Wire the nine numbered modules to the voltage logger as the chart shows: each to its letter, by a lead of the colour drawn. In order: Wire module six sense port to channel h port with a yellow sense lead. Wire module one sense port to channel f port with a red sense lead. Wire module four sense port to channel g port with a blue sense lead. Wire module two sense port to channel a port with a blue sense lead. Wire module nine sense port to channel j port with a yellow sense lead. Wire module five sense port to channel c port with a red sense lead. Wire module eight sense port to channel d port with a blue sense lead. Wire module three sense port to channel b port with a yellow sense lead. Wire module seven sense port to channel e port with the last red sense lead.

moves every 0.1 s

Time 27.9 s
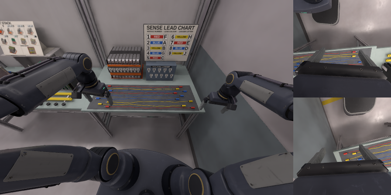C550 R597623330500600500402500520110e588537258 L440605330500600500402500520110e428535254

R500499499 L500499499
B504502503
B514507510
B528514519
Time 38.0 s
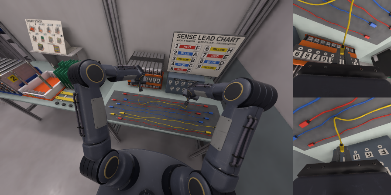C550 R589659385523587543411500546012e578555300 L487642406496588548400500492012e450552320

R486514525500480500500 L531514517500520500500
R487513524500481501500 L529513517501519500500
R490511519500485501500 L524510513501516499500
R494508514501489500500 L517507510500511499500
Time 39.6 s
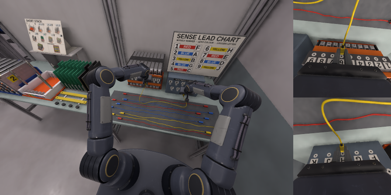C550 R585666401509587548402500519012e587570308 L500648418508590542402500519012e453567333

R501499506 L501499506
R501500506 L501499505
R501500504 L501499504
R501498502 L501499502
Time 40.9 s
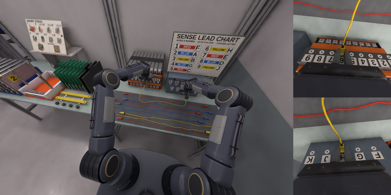C550 R587666408509588547402500519012e588576312 L501648424507591540402500519012e456572337

R500499504
hold
hold
R501499507 L502497506
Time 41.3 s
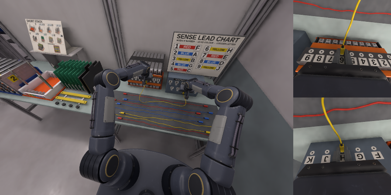C550 R587666408509588547402500519012e588576312 L501649424507591540402500519012e456573337

R501499509 L502497508
L502497508
hold
hold
R501499504 L502497508
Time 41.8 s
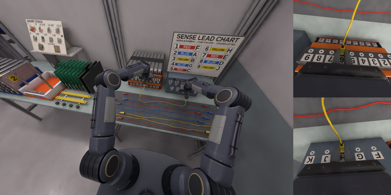C550 R587666408509588546402500519012e588577313 L501649426507591540402500519012e457574339

R500499500 L503497509
R499499499
R499499499
R498499499
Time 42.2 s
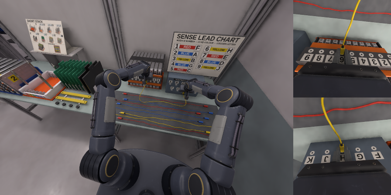C550 R587666408510587548402500520012e587575312 L501648425507592539402499519012e457574338

hold
hold
L501497505
L500497501
R499499498 L500497499
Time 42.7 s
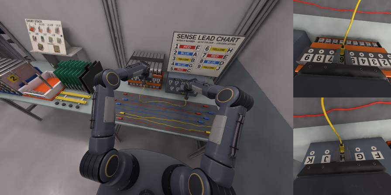C550 R586666407509587548402500519012e587575311 L501649424508591541402500519012e456573337

L501497498
hold
hold
R500499498500500500514 L501497498500500500514
R499499498500500500510 L501497498500500500510
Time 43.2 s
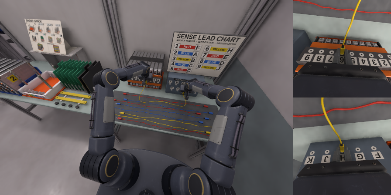C550 R586666406509587548402500519012e587574310 L501649424508591541402500519012e456572336

hold
hold
R500498499 L499499499
R500496497 L498496497
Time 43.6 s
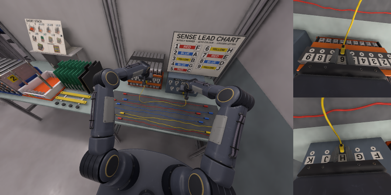C550 R586666406509587548402500519022e587574311 L501648424508591542402500519022e456571336

R500492494 L497492494e494497498
R501485487500503500500e502488492 L494485489501497500500
R504480482500507500500 L489481485501493500500
R509481480500512500500 L484481484501488500500
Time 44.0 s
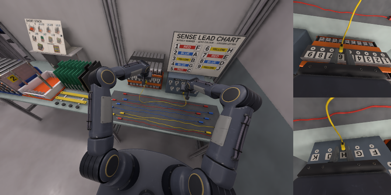C550 R587661402511587548403500524022e587569307 L499643420506590543401500515022e453566332

R514485480500516500500 L478485486500484500500
R518491482500519500500 L476492490500481500500
R519496485500520500500 L476496494501480501500
R520499487500521500500 L476499496501480501500
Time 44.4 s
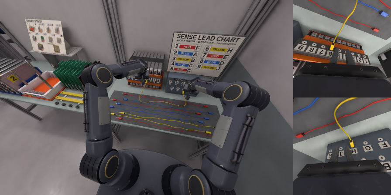C550 R594657395523587543412499547022e583562304 L490639416495590543401499489022e453560328

R521499487500521500500 L475499496501480501500
R521499487499521500500 L476499496501479500500
R520499488500520500500 L477499496501479500500
R520499488500521499500 L476499496500479501500
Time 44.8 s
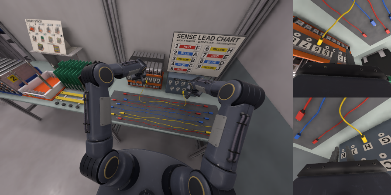C550 R603657390534587535430499571022e579561305 L480639415482589541408499461022e455558326

R520500487500520499500 L476499496500480501500
R520500487500520500500 L475500496501480501500
R521499487500520500500 L475503496501480501500
R521498487500521500500 L476511496501479501500e502510508
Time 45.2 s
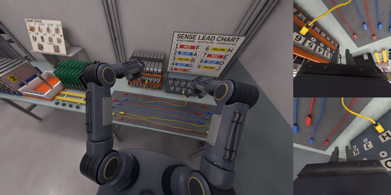C550 R611657386543587523453500588022e577562307 L470640414470589535423499436022e457558327

R520499488500521500500 L476520497501480500500
R520500488500520500500 L475529497501480500500
R521500487500521500500 L475535496501479501500
R521504487500521500500e507514508 L477535496501480501500
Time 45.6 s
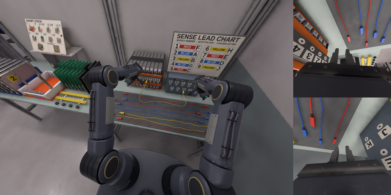C550 R619657381548587510481500598022e577565309 L460651413460588525445499416022e458564331

R521509487500521500500 L476532496501480501500
R521514487500520500500 L475528496501480500500
R519516488500519500500 L477523497501481500500
R515515491500515500500 L481516497501485500500
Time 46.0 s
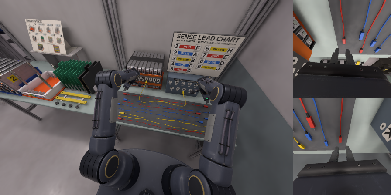C550 R628662376548588496510500600022e580572312 L450663411454588514471500404022e459573337

R511513493500511500500 L487511497501489501500
R506508496 L493506498500494501500
R502505497500502500500 L497503499500498500500
hold
